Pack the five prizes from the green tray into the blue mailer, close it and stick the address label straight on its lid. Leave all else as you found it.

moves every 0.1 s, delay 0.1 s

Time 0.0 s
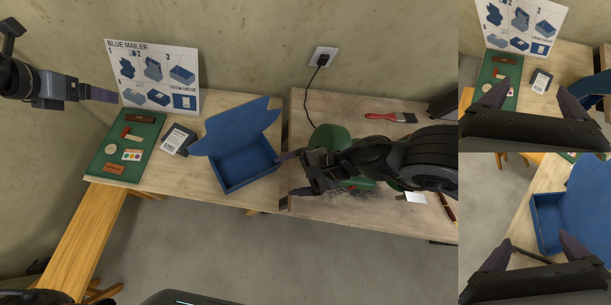C564 R543616288449585509463468587094e634561233 L416579331520583553597490479094e359532236

hold
R500494493
R499485483
R497479476
R494476472
R487489480
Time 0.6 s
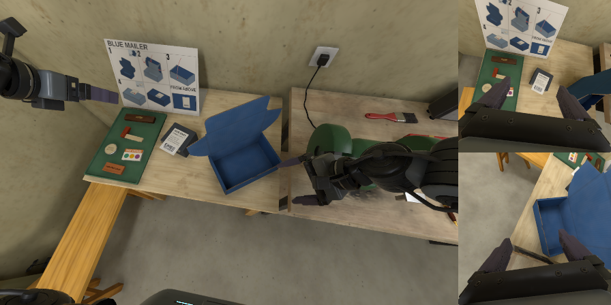C564 R541607278449585510463468587094e636558227 L416579331520583553597490479094e359532235

R477512496
R473522506
R476521507
R485514504
R494505502
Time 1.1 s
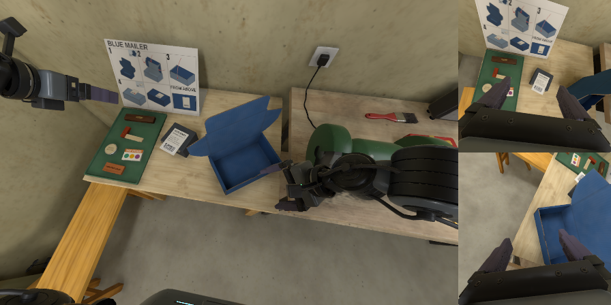C564 R530615278449585509462468587094e632561238 L416579331520583553597490479094e359532236

hold
hold
hold
R500498500e500494499 L500498500
R500493500e500490499 L500493500e500493500
R500486500e500486500 L500486500e500486500
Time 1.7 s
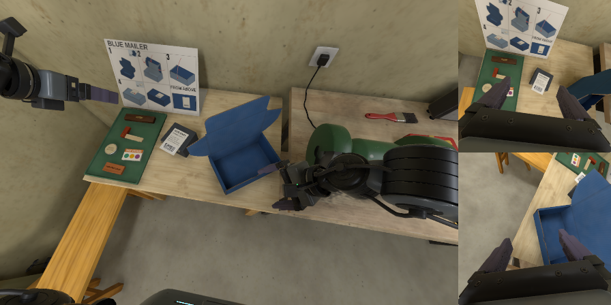C564 R529616279449585509463468587094e631560239 L416579331520583553597490479094e359532235

R500481500e500481500 L500480500e500480500
R500476500e500477500 L500475500e501476500
R500473500e500476500 L500473500e501475499
R500476500e500478500 L500477500e501477500
R500480500e500480500 L500481500e500480500
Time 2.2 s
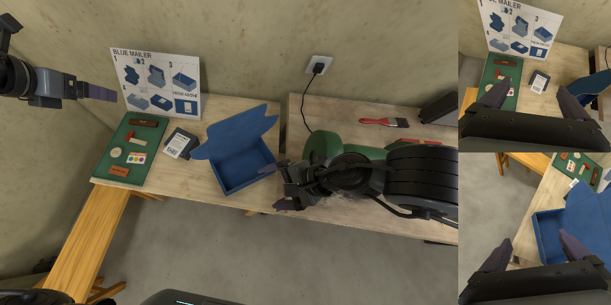C564 R529614279449585509463468587094e631559239 L416577331520583553597490479094e359530235

R500481500e500481500 L500481500e500481500
R500481500e500481500 L500481500e500481500
R500480500e500480500 L500480500e500480500
R500480500e500480500 L500480500e500480500
R500481500e500481500 L500481500e500481500
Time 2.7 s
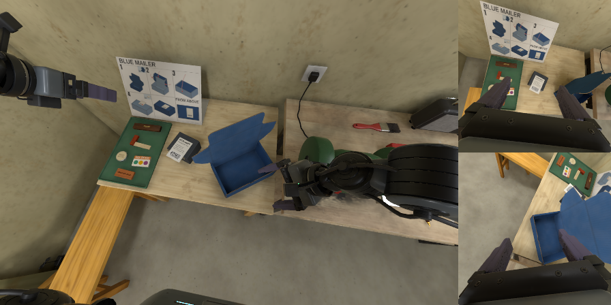C564 R529614279449585509463468587094e631560239 L416577331520583553597490479094e359531235

R500483500e500482500 L500482500e500482500
R500483500e500482500 L500483500e499483500
R500486500e500483500 L500487500e498485501
R500493500e500490500 L500493500e498491501
hold
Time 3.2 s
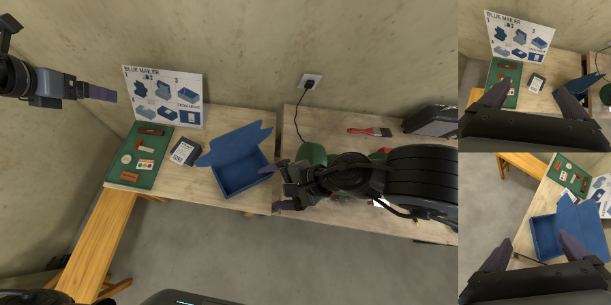C564 R529616279449585509462468587094e631561239 L416579331520583553597490479094e359532236

hold
hold
hold
hold
B501500494
B503500479
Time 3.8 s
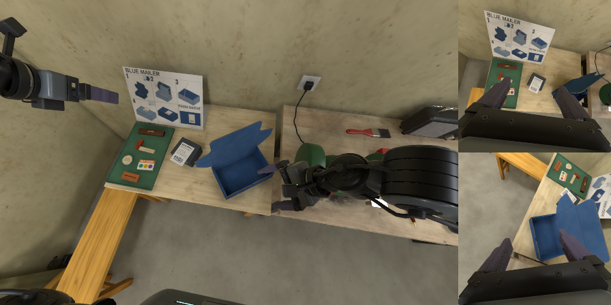C564 R529616279449585509463468587094e631561239 L416579331520583553597490479094e359532236

B506499461
B508498449
B508499446
B507499452
B505499466
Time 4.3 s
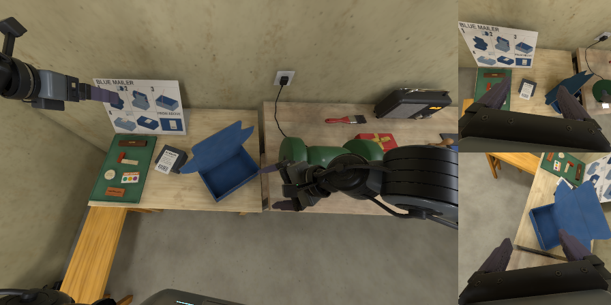C564 R529616279449585509463468587094e631561239 L416579331520583553597490479094e359532236

L500500500 B502500485
hold
hold
hold
hold
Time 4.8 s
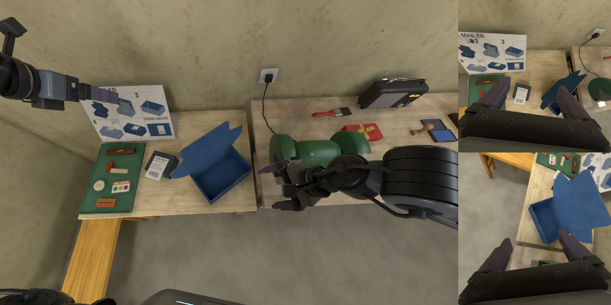C564 R529616279448585509463468587094e631561239 L416579331520583553597490479094e359532236

L504510486493494495490
L508521473487488489478
L511525467484485486500
L512525465483485486467e493518495
L512526464482484486500e494511489
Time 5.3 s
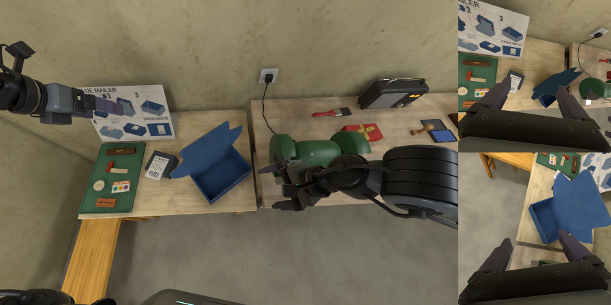C564 R529616279449585509463468587094e631561239 L419587321525587542597474497085e356538235

L513527464482484485479e494512486
L515529465483485486500e494517488
L518532465482485488492e495513490
L521535468483486491500e497510497
L523538473485488494495
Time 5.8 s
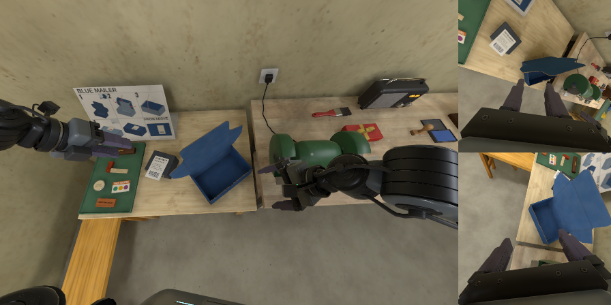C564 R529616279449585509463468587094e631561239 L429605300540590520580456541041e353547229

L526539478488490497500
L527538483490493500500
L525534489492496502500e509574547
L523531494494498504500e517567545
L522528496496499506500e520541541
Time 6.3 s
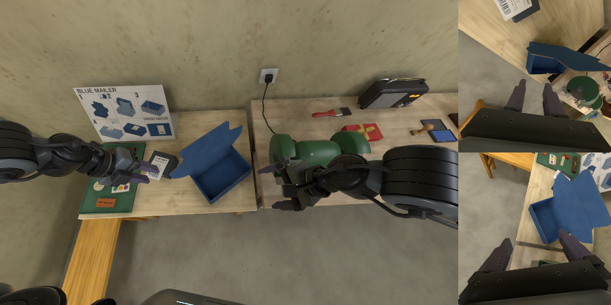C564 R529616279449585509462468587094e631561239 L442624290540591508572463559036e354569243

L521527497497500506500e519516537
L520525499497500506500e519506535
L520526499497500507500e521504536
L525532498497501508500e530506542
L529538498496501509500e538509546
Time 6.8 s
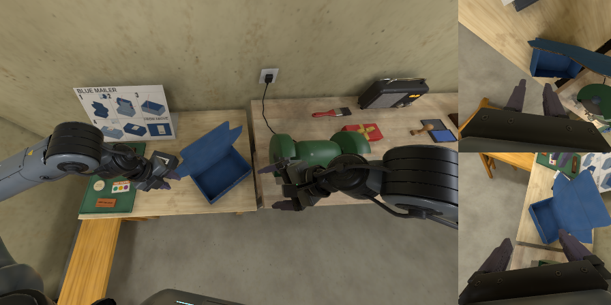C564 R529616279449585509463468587094e631561239 L454639289530595502575476562036e365580264

L531539498496501510500e545509546
L529540498498500511500e550506543
L523540499504500515500e558499543
L516538501511500518500e568491542
L507531503517499519500e577480538
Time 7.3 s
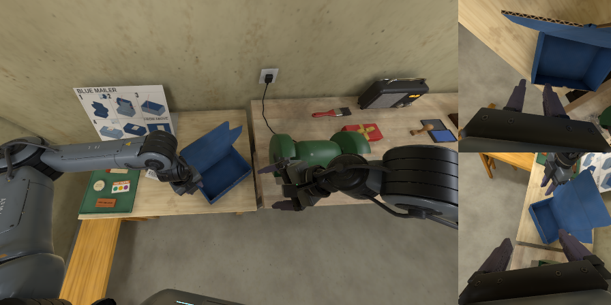C564 R529616279449585509462468587094e631561239 L469661288508600499578494562036e392584289

L499524504519499519500e584472531
L495518504518500517500e587472520
L495514504516500514500e581478509
L497507502509500508500e549490501
L499501501e515497499
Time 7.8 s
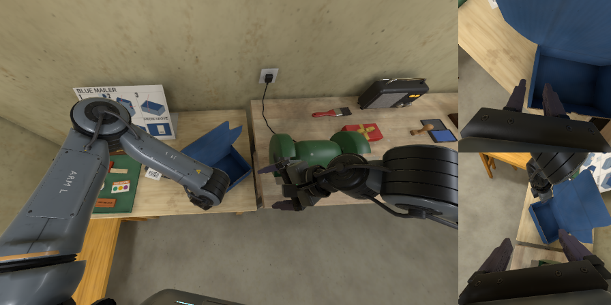C564 R529616279449585509462468587094e631561239 L470674291476592531579500562036e437571303

hold
hold
hold
L500502499
L500512499e507502499
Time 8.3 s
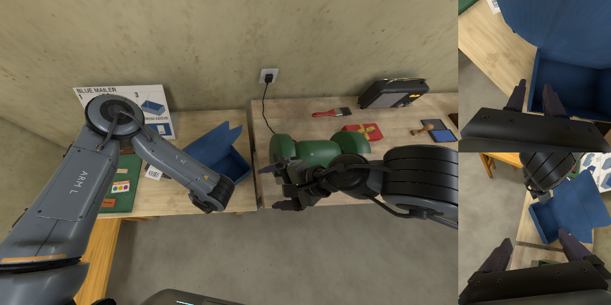C564 R529616279449585509463468587094e631561239 L470674291474591533579500562036e441570303

L500522499e514504498
L501525499e517504498
L500523499e516503498
L500519500e511507497
L500516500
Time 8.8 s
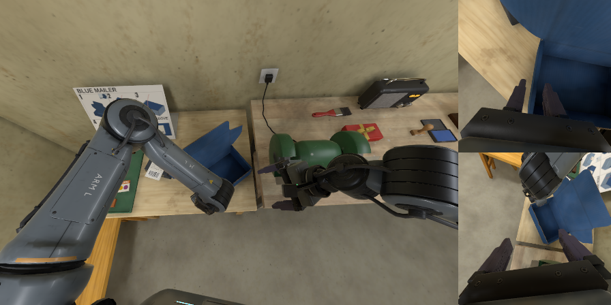C564 R529616279449585509463468587094e631561239 L469686291474591533579500561036e449573302

L500510500
hold
hold
L500500500500500500472
L500500500
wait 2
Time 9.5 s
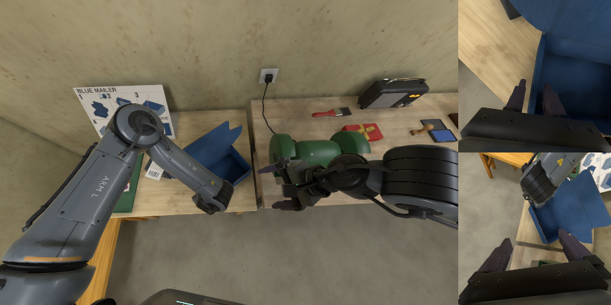C564 R529616279449585509463468587094e631561239 L470690291474591533579500562036e449575302

hold
hold
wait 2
L499500500
L495500500500504500500
L489500501500508500500
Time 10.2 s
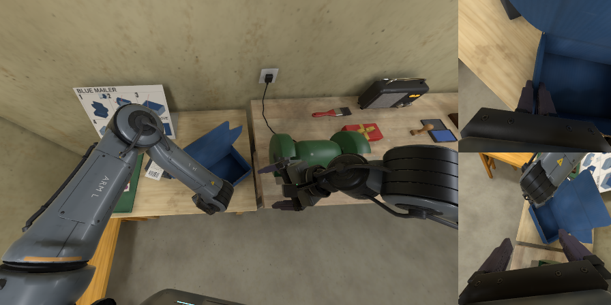C564 R529616279449585509463468587094e631561239 L469690291474591533579500562013e449575302

L484500502500512500500
L482500502500515500500e475498502
L482500503500516500500e465502501
L482500504500515500500e459502500
L483500505500515500500e455502497
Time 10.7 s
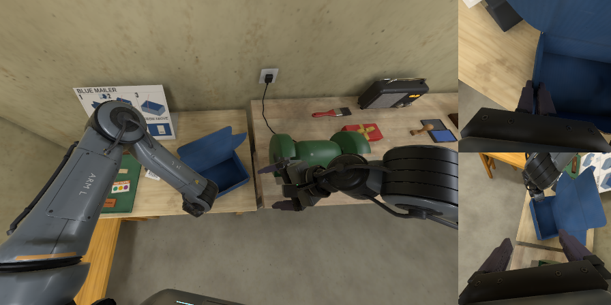C564 R529616279448585509463468587094e631561239 L461690292484591539592500538013e432574303

L485500505500515500500e454500495
L488500504500513500500e458500493
L491500504501510500515e464501493
L495500502500506500500e478500495
hold
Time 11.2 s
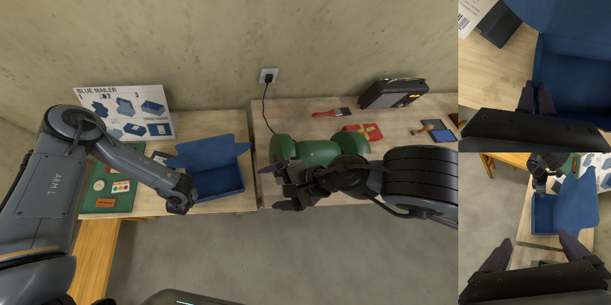C564 R529616279448585509463468587094e631561239 L454690294494591542599500516013e412574300

hold
hold
hold
hold
hold
L500482499e488497496
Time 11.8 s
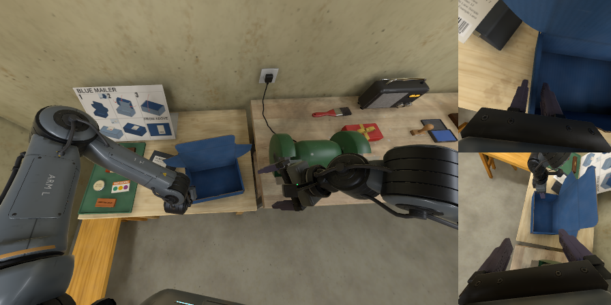C564 R529616279449585509463468587094e631561239 L454689294494591542599500515028e412574300

L498464499500499500509e476494492
L486462502500494500500e467495487
L473468503500488500524e466490486
L459483504500482500500
L450498505500478500519
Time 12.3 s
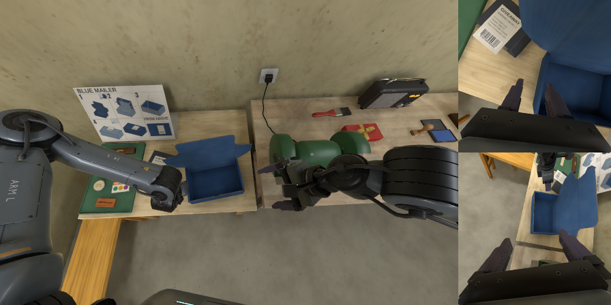C564 R529616279448585509463468587094e631561239 L443673295487591540595499531052e394570293

L446504504500477500500
L446504504500477500509
L446504504499477500500
L446505504499477499504e460505458
L446504503500477499500e465506457
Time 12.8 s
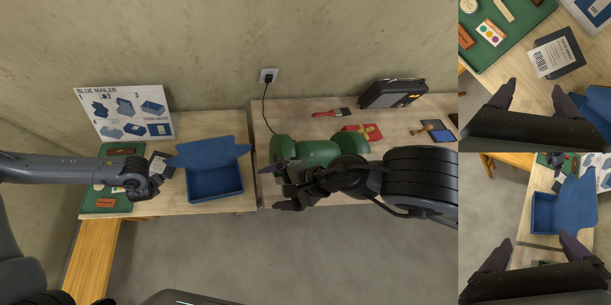C564 R529615279448585510463468587094e631561239 L412675298472591530572499570078e371569273

L446504503500477500500
L448504505500478500500
L448505503500478500500
L447504503500478500500
L449505503500478500500
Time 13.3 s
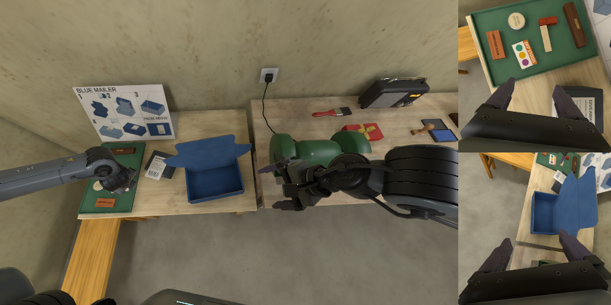C564 R529615279448585509463468587094e631561239 L385677299464592516539499592078e361569259

L452510502499476500500
L459516502499475499500
L476522501500476500500
L491526498500479500500
L500517499500488500500
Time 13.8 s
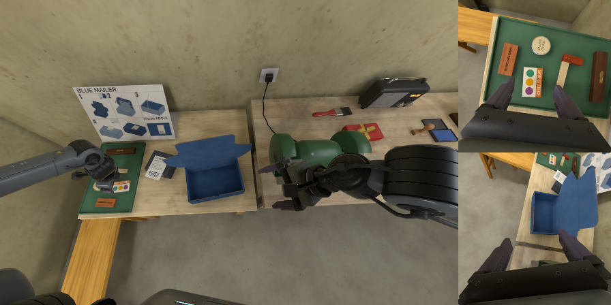C564 R529615279449585509463468587094e631561239 L365687300461592496491500600078e361572259

hold
hold
L500500500
L500502500
L497511499
L495521499
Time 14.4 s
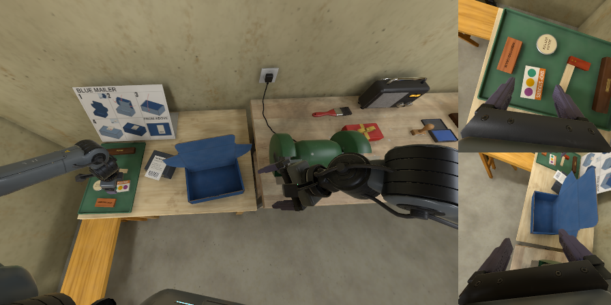C564 R529615279449585509463468587094e631561239 L365689300461592495487500599078e362573261

L493523499
L493521499
L495517499
L499512500501500500462
L500505500
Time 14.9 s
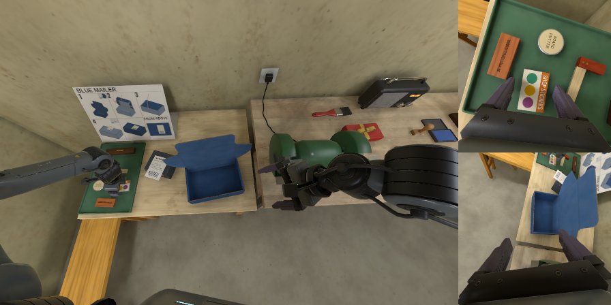C564 R529615279449585509463468587094e631561239 L362700299461592495487500599078e365578264

hold
L500500500
hold
hold
L501497500
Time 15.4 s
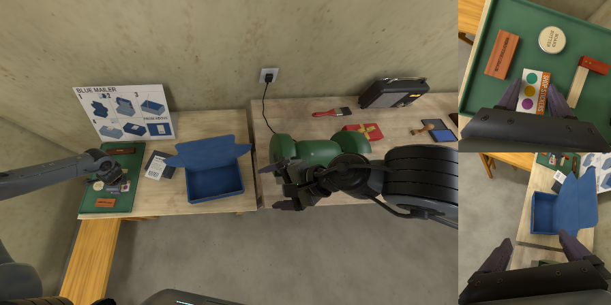C564 R529615279449585509463468587094e631561239 L362702299461592496487499599054e365578264

L502484500500502500500
L505469500500506500500
L513461500499515500500
L522462500499523500500
L529468499500527500500
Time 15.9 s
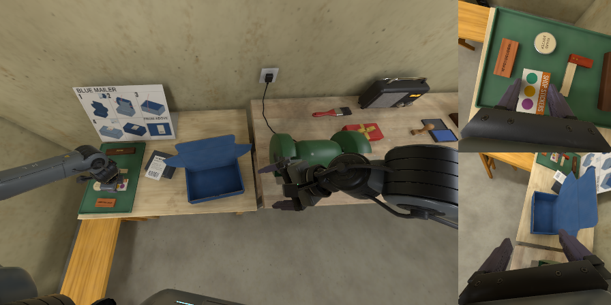C564 R529615279448585509463468587094e631561239 L366688299461592502504500600054e359572255

L533475498500528500500
L538482498500528500500
L542488498500528500500
L545494497500528500500
L546498496500528500500
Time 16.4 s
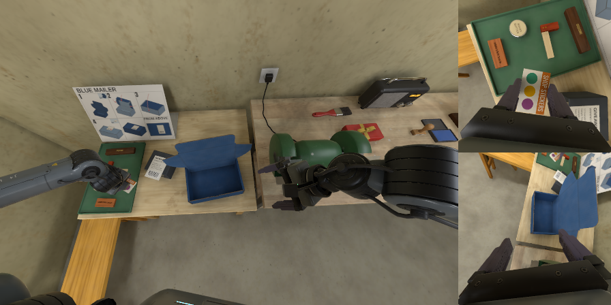C564 R529615279449585509463468587094e631561239 L387676298467592522555500584054e357571251

L548499496500528500500e506500514
L549499496500528500500
L549499497500528500500
L548500495499528500500
L548499496500528499500
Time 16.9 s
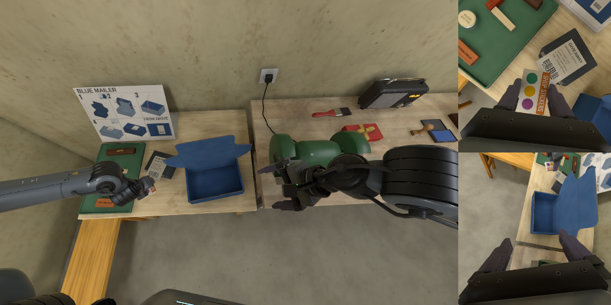C564 R529616279449585509462468587094e631561239 L411677296481592535588500547054e361572258

L549499497500528499500
L549499499500528500500e515504523
L548500502500528500500e518501525
L547500504500528499500
L548500507500527499500
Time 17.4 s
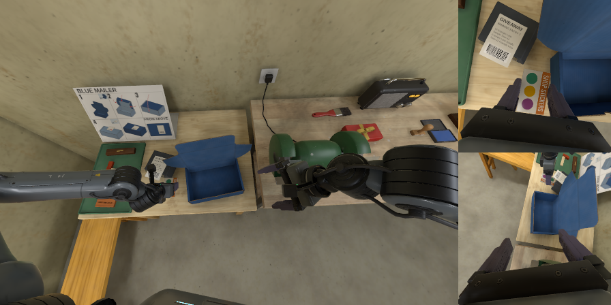C564 R529616279449585509462468587094e631561239 L438677295501592539600501494054e369575270

L548500510500527500500
L547500511500528500500
L546500511499528499500e525497523
L546500511499528500500
L547500512500528500500
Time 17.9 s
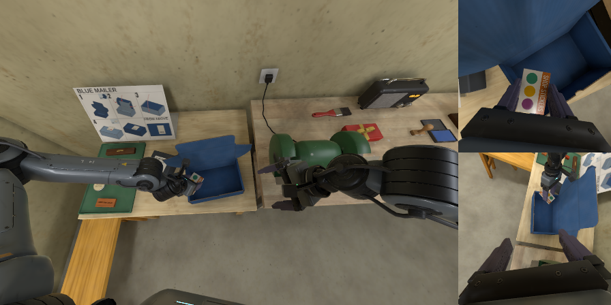C564 R529616279449585509463468587094e631561239 L467677301523592531579500439054e386575287

L547500511500528499500
L545500511500528499500
L545500511500527500500
L543500511500526500500
L539500509500524500500e535496514
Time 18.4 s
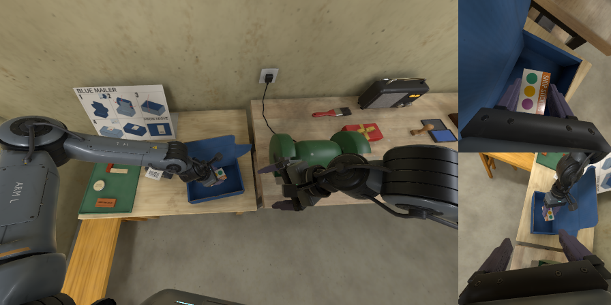C564 R529616279449585509463468587094e631561239 L491677306535592516541500409054e401575295

L523500505500514500500e522497508
L507500501500504500500e508497503
Le499500500
hold
hold
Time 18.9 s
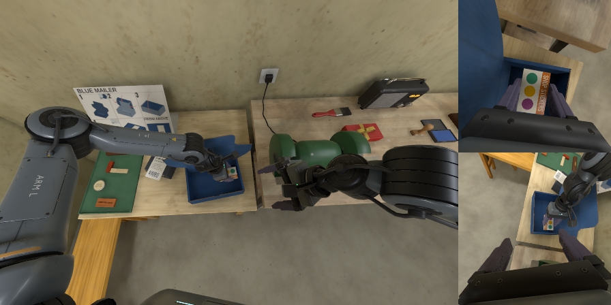C564 R529616279449585509463468587094e631561239 L502677309538592508520500402054e411575299

L500516500
L500532500
L500538500
L499538501
L499534500
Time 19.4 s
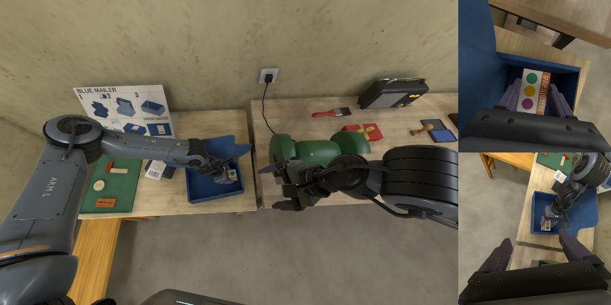C564 R529616279449585509463468587094e631561239 L502689309538592507520500402054e413582299

L500528500e508515498
L500519500e507510499
L500512500501500500515e504507499
L499506500
L500501500500500500500
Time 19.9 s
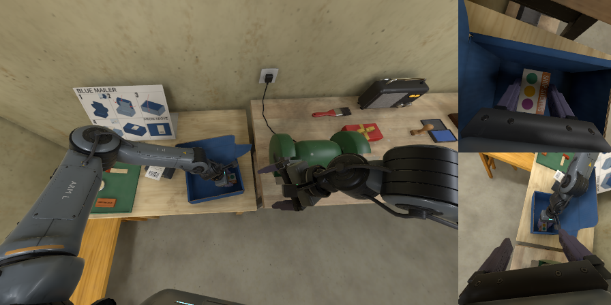C564 R529616279449585509463468587094e631561239 L502702309538592508520500402054e417590298

L500500500
hold
hold
L500497500
L500482500
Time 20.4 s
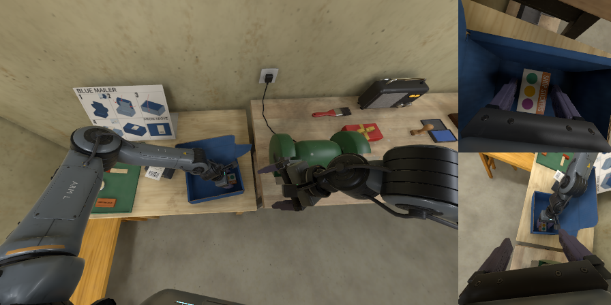C564 R529616279449585509463468587094e631561239 L502703309538592508520500402069e417590298

L499465501
L497454501500498500500
L493453499500495500500
L480464497500489500500
L467477495499481500496e467485490
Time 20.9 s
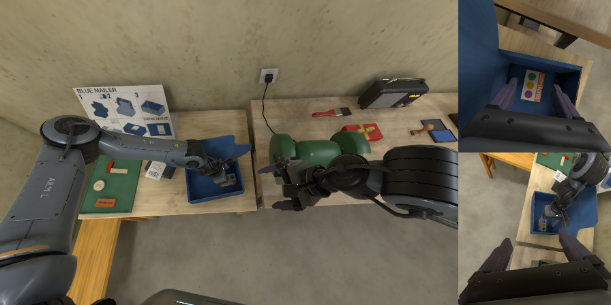C564 R529616279448585509463468587094e631561239 L499682309538592511526501403069e407577298

L459489493499476500500
L455497494500473500494
L452502492500472500500
L452502492500472500500
L452501493500473500500
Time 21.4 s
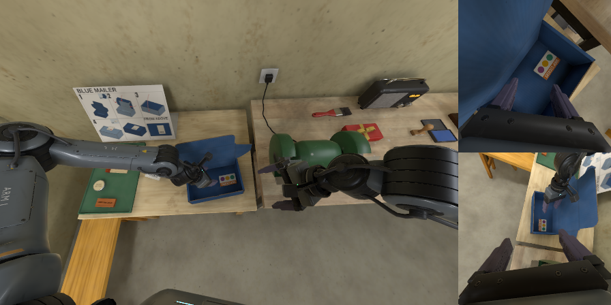C564 R529616279448585509463468587094e631561239 L477677305530592525564500423063e390576289

L452501493500473500496e472497477
L452501492500472501500
L452501493500472501500
L451502492500472500500
L451501491500472500497
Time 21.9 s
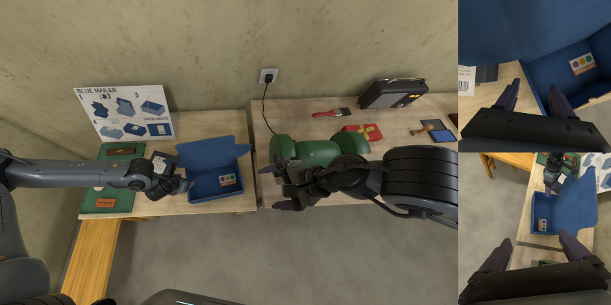C564 R529616279448585509463468587094e631561239 L447678301511592537596500473059e371576273

L451501491500473500500
L452501491500473500500
L451501490500472501500
L451501490499472501500
L451501490499472500500
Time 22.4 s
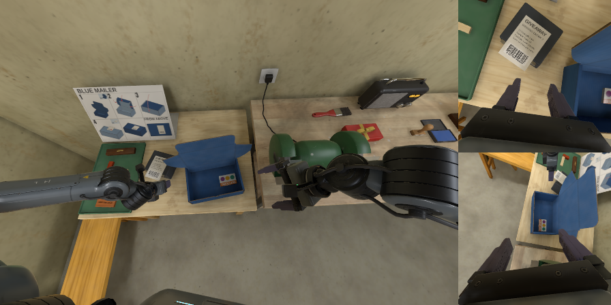C564 R529616279448585509463468587094e631561239 L420678295490592538596500526056e360574257

L452501490500472500500
L452501489500473501500
L452501489500473501500
L452501489500472500500
L452501489500472500500
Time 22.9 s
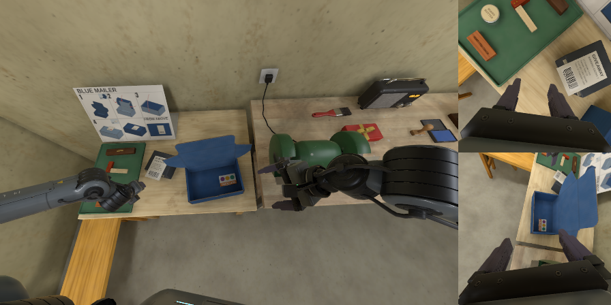C564 R529616279448585509463468587094e631561239 L393679290472592527569500572056e354571243

L452503488500473500500
L451506487500473500500
L449512487499473501500
L450517488499474500500
L456520490500479500500
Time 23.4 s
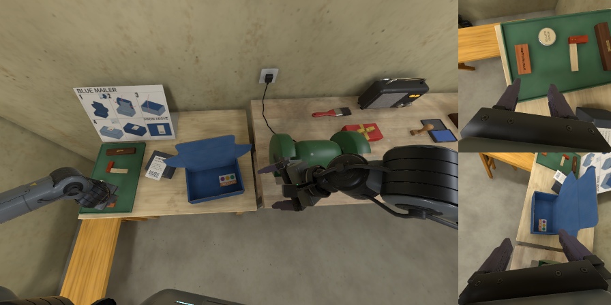C564 R529616279448585509463468587094e631561239 L367682283463592511527500596056e352569236

L465518491500485501500
L481511495500491500500
hold
L500500500
hold
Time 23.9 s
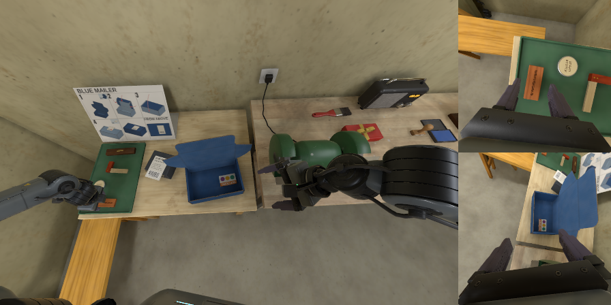C564 R529616279449585509463468587094e631561239 L352689280462592501502500600056e352570236

L500502500
L497511500
L494520500
L493523501
L493522501
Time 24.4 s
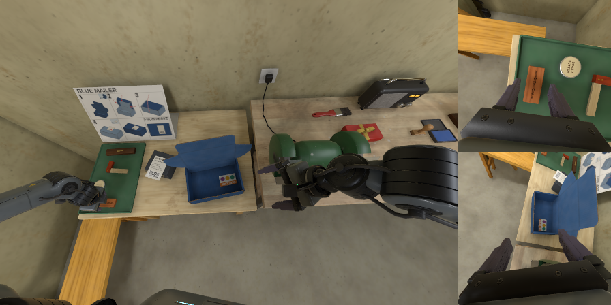C564 R529616279449585509463468587094e631561239 L350696280462592501502500600056e353572240

L496517500
L499511500501501500469
L500505500
L500501500500500500500
L500500500
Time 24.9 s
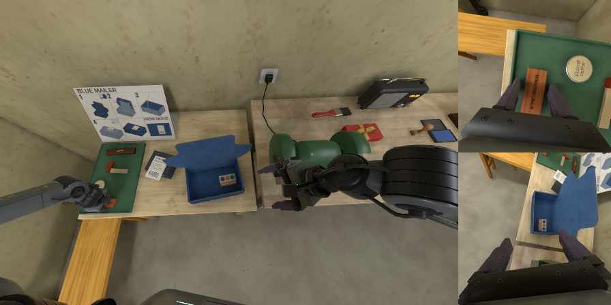C564 R529616279449585509463468587094e631561239 L349702280462592502503500600056e355574243

hold
hold
L500497500
L502483501500502500500
L506468502500506500500
